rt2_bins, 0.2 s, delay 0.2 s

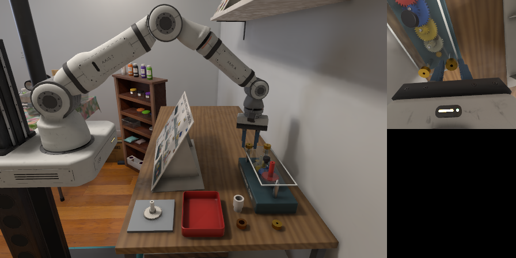R 708 80 922, -1 0 -100, -96 26 1, 33. Base. Camera 459 -706 1324, 4 92 -39, 100 -4 1

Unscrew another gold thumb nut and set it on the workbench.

0 128 128 128 128 129 45 178 128 128 128
